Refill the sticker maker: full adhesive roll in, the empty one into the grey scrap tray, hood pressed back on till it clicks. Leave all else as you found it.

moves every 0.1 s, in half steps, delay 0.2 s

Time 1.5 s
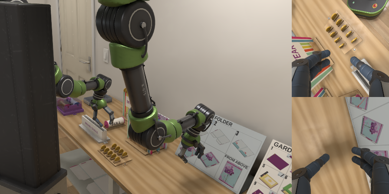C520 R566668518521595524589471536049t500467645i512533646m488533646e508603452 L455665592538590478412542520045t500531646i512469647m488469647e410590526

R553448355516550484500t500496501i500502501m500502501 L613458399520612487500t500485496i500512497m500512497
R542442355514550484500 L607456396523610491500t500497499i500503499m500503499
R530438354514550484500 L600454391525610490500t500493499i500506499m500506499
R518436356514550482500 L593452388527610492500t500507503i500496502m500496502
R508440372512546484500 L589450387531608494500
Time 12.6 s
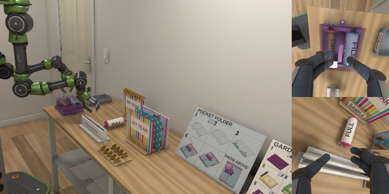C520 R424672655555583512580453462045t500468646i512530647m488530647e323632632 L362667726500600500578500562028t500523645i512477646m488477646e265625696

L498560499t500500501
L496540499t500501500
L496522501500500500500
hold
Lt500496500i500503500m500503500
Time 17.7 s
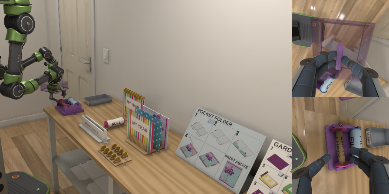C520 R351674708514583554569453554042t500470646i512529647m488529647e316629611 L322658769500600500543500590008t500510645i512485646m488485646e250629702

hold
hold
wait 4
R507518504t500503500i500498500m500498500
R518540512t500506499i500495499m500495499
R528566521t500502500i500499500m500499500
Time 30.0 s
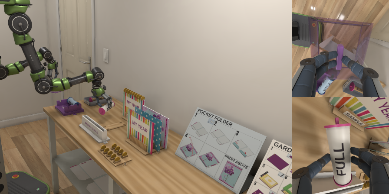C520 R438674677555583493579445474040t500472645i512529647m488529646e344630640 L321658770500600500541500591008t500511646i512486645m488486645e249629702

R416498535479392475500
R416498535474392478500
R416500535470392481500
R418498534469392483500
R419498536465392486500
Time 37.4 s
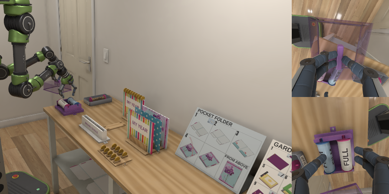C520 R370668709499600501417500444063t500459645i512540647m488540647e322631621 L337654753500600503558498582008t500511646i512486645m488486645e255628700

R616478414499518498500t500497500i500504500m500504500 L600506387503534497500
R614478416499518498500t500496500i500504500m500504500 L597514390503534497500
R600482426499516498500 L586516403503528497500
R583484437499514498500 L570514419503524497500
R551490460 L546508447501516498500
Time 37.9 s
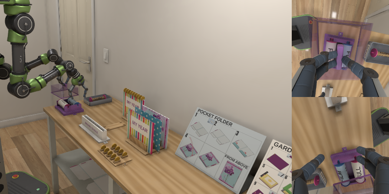C520 R391665695499600500411499454073t500454645i512544647m488544647e320631623 L356655733502600505573495568008t500511646i512486645m488486645e261627697

R527492478
R508496492
L499498496
hold
hold
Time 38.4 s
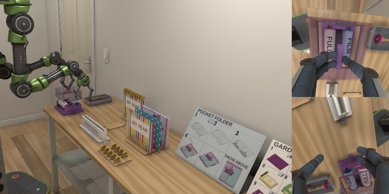C520 R400663688499600500409500458075t500453645i512545647m488545647e321631627 L363657725503600506579494561008t500511646i512486645m488486645e266625695

L498522499
L496546499501500498500
L495568497
R496498499 L496576499
L496576499
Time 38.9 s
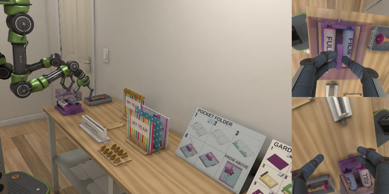C520 R400663688500600500409500458075t500453645i512545647m488545647e321631627 L364661725504600506579493561008t500511646i512486645m488486645e265625694

L496568499
L498554499
L498542499
L498534499
L498532499
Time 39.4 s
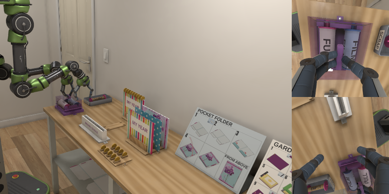C520 R400663688500600500409500458075t500453645i512545647m488545647e321631627 L363676725504600506579493561008t500511646i512486645m488486645e262626694

L496530499
L496536499
L496540499t500477488i500515495m500515495
L495542497
L495544497
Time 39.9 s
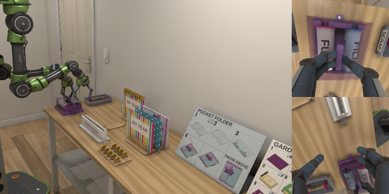C520 R399663688500600500409500458075t500453645i512545647m488545647e321631627 L364678725505600507579491561008t500510645i512486644m488486644e262626694

L495546497
hold
L493546498
L493534498
L493524496
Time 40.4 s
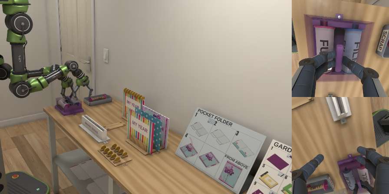C520 R399663688500600500409500458075t500453645i512545647m488545647e321631627 L364680725506600507579491561008t500509644i512484645m488485645e263626694

L493508496
L493496498
L493494498
hold
hold
L495496497
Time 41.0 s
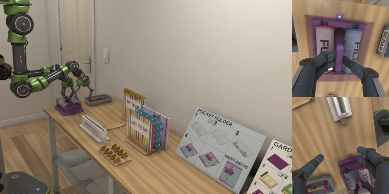C520 R400663688500600500409500458075t500453645i512545647m488545647e321632627 L364679725504600506579493561008t500510645i512485646m488485646e262627694

L495496497
hold
L495496497
L495492497
L495488497
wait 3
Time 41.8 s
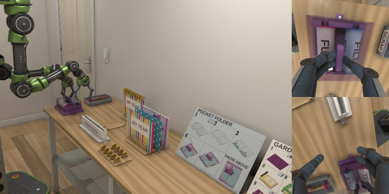C520 R400663688500600500409500458075t500453645i512545647m488545647e321631627 L364679725504600506579493561008t500511645i512485646m488486646e262627694

L495494497t500482491i500512495m500512495
L496500499t500494498i500504499m500504499
Lt500501500i500499500m500499500
Lt500502500i500498500m500498500
Lt500502500i500497500m500497500
Lt500503499i500495500m500495500
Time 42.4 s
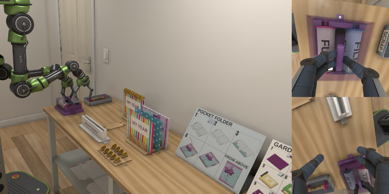C520 R400663688500600500409500458075t500453645i512545647m488545647e321631627 L363679725504600507579492561012t500513646i512484646m488485646e262627694

L498500499t500507499i500497500m500497500
Li500499500m500499500
Lt500504500
L498494499t500502500i500499500m500499500
L498476499
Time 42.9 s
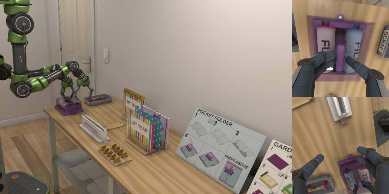C520 R400663688500600500409500458075t500453645i512545647m488545647e321631627 L363679725504600506579493561022t500520645i512481646m488481646e262627694

L498456501t500503500i500496500m500496500
L495434505
L493424512501498502500t500504500i500496500m500495500
L488426526501494502500i500497500
L484436540500490500500t500504500i500496500m500496500
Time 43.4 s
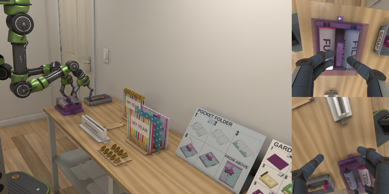C520 R400663688500600500409500458075t500453645i512545647m488545647e321631627 L363671725504600507578493562030t500524645i512477646m488477646e262626694

L479448553500486500500t500503500m500497500
L475456562500484500500t500504500i500496500m500496500
L475464562500486500500
L478470558500486500500
L484480540
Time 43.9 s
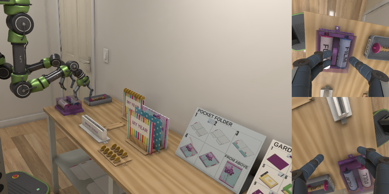C520 R400663688500600500409500458075t500453645i512545647m488545647e321631627 L360661734504600507574493567039t500529645i512473646m488472646e264626696

hold
hold
hold
hold
hold
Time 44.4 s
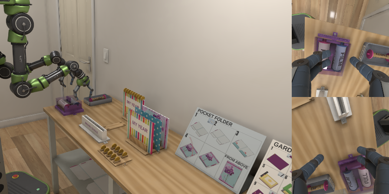C520 R400663688500600500409500458075t500453645i512545647m488545647e321631627 L358658740503600507570493571042t500530645i512471646m488471646e264626698

hold
hold
hold
hold
hold
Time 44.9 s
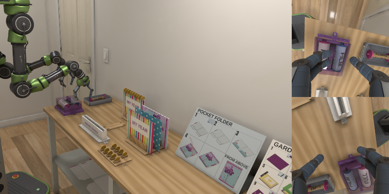C520 R400663688500600500409500458075t500453645i512545647m488545647e321631627 L358658740503600507570493571042t500530645i512471646m488471646e264626698

hold
hold
hold
hold
hold
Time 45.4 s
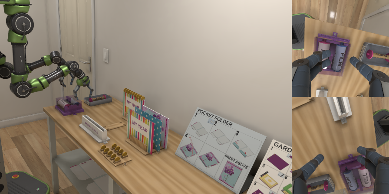C520 R400663688500600500409500458075t500453645i512545647m488545647e321631627 L358658740503600507570493571042t500530645i512471646m488471646e264626698

done
